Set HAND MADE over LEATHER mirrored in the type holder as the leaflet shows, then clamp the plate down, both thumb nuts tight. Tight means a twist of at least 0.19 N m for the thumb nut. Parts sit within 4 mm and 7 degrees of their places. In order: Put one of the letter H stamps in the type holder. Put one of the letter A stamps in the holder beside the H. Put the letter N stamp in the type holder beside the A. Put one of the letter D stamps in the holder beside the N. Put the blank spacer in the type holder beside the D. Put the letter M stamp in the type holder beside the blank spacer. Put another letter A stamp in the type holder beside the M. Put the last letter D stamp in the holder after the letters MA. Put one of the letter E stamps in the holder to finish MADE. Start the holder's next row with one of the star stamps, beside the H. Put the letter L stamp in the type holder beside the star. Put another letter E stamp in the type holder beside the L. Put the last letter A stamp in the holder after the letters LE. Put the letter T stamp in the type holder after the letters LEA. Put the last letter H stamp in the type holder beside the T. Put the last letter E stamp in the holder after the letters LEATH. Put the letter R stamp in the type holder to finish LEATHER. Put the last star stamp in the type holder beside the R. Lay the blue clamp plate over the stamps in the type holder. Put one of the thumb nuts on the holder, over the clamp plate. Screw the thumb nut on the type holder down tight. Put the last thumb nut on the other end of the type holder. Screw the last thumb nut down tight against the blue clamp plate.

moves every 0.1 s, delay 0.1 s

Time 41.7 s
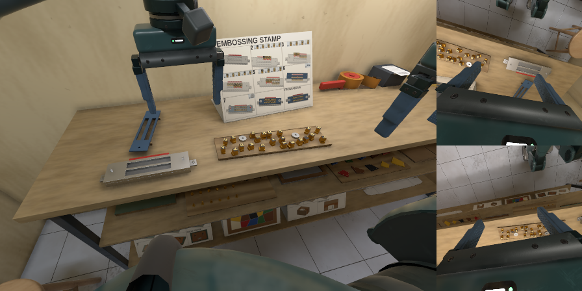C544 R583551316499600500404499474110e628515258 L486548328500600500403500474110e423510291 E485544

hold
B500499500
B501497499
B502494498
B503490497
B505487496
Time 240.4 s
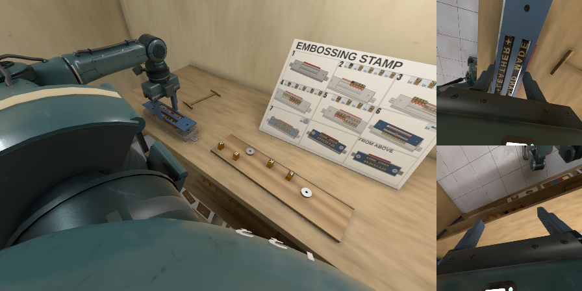C546 R610550193500600501434499576110e578514127 L454600384500600499564501576059e406543326 E549547

L500504499
L500505500
L500505500
L500505500
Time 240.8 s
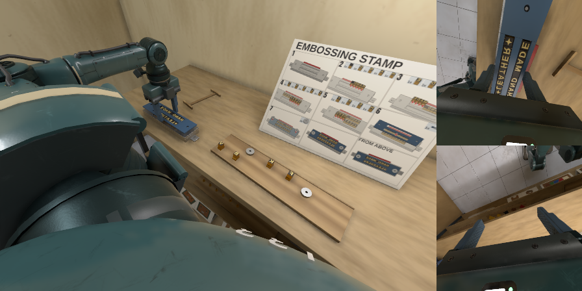C546 R610550193500600501434499576110e578514127 L454602383500600499564501577059e406543326 E549547

L500505500
L500504500
L500502500
L500501500
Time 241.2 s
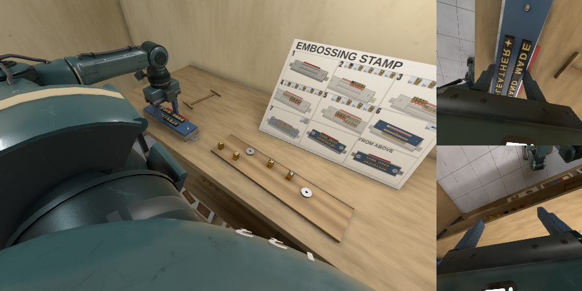C546 R610550193500600501434499576110e578514127 L454604384500600499564501576059e406543326 E549547

hold
hold
L500500500500500500510
hold
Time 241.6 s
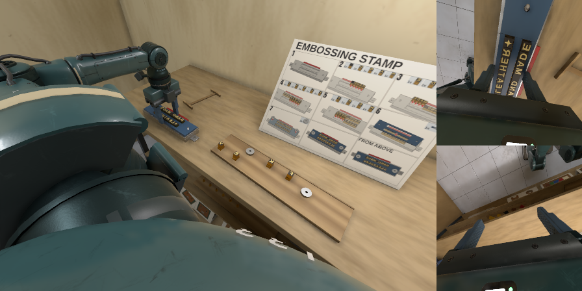C546 R610550193500600501434499576110e578514127 L454604384500600500564500577059e406543326 E549547

hold
hold
L500497500
L500489500
L502484499500499500500
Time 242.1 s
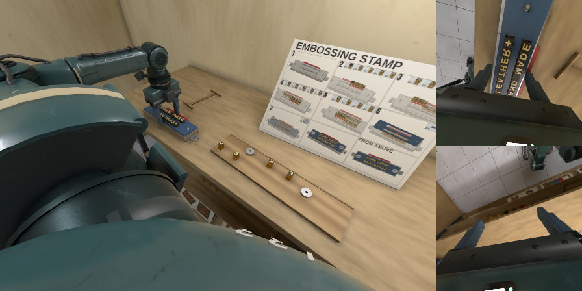C546 R610550193500600501434499576110e578514127 L454604384500600500564501577069e406543326 E549547

L505484497500497500500
L511488494500493500466
L520493490500489500500
L528497485500484500500
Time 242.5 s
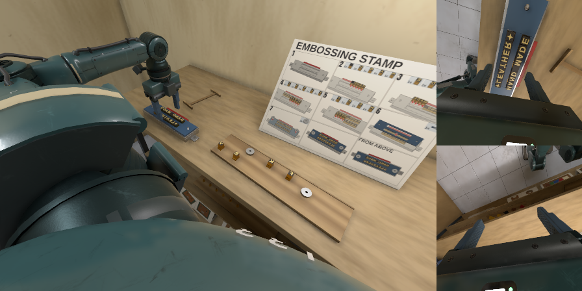C546 R610550193500600501434499576110e578514127 L457597382500600500560500580067e406543327 E549547

L537499479500479500500
L545500475500475500500
L550500473499472499500
L554500471499469499500
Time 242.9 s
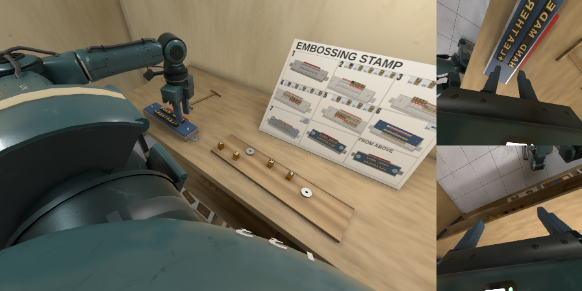C546 R610550193500600501434499576110e578514127 L472597374499600500534500594035e410541331 E549547

L555500470500468500500
L555500470500468500500
Re500500500 L555500470500468499500e541488526
L553500471500469499500
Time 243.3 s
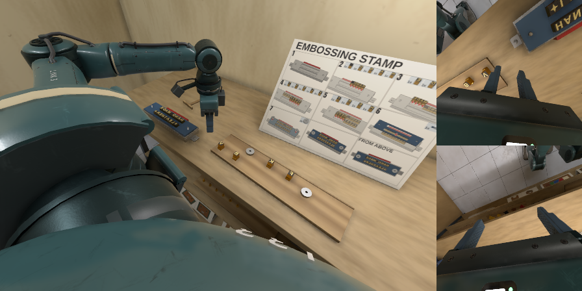C546 R610550193500600501434499576110e578514127 L496597361500600500488500599035e423538342 E549547

L549500474500472499500
L542503477499476499500
L533505482499480500500
L524506487500485500500
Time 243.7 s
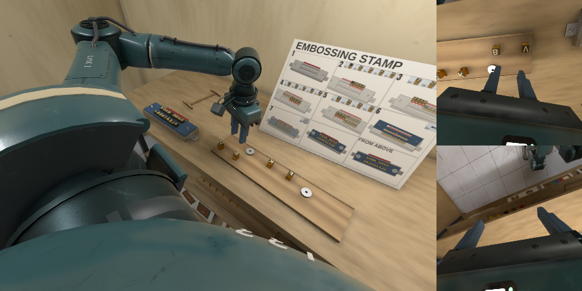C546 R610550193500600501434499576110e578514127 L517597349500600500449500586035e442533351 E549547

L516505491500491499500
L509504495500495499500
hold
hold
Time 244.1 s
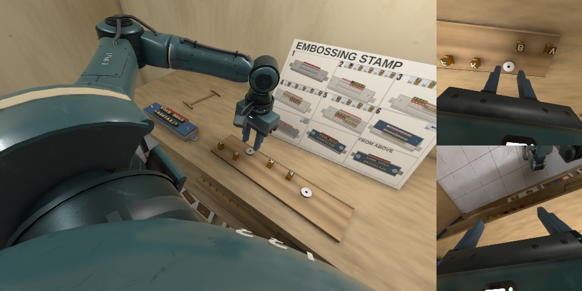C546 R610550193500600501434499576110e578514127 L525600345500600500436500577035e451533354 E549547

hold
hold
L500504500
L500508501
L500512501e504500500
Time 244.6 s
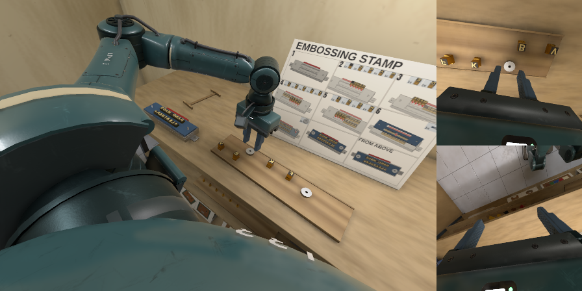C546 R610550193500600501434499576110e578514127 L525600345500600500436501577035e451533354 E549547

Re499498500 L500513500
L500511500
L500510500
L500508500
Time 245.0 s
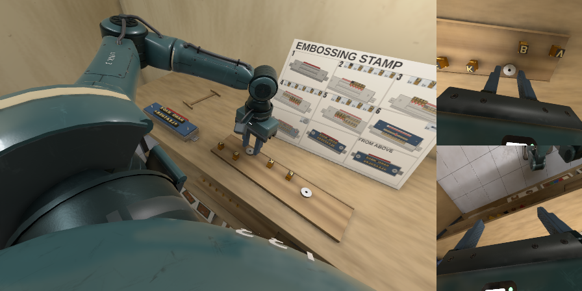C546 R610550193500600501435499576110e577513127 L525605345500600500436501577035e452533354 E549547

L500505500
hold
hold
L500500500500500500466
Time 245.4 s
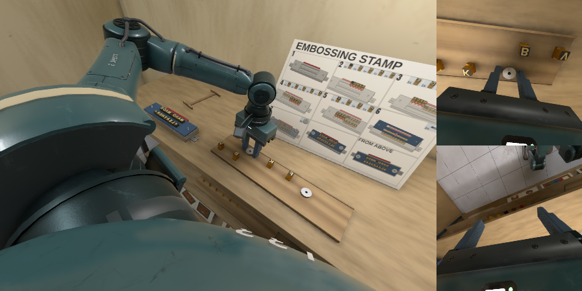C546 R610550193500600501434499576110e577514127 L525608345500600500436501577035e452534354 E549547

hold
hold
hold
hold
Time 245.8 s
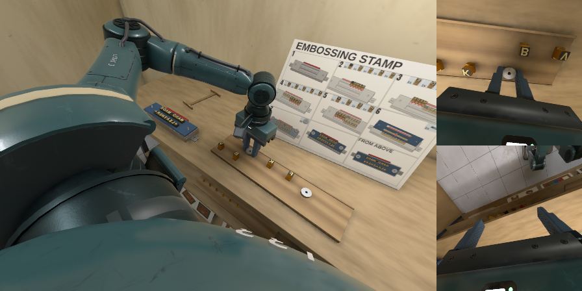C546 R610550193500600501434499576110e577514127 L525608345500600499436501577026e452534354 E549547

hold
L500493500
L500486500
L500478500
L499473500500499500500
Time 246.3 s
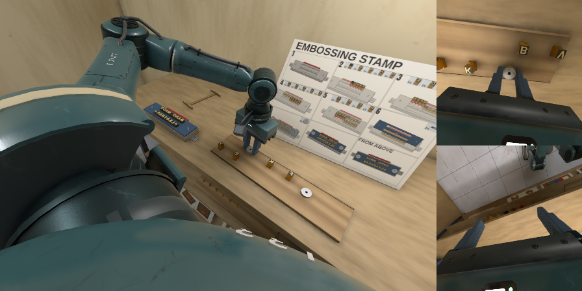C546 R610550193500600501434499576110e577513127 L525605345500600500436501577025e452533354 E549547

L497473501500496500500
L492477503500491501500
L484486507500483501500
L477495511500475500500
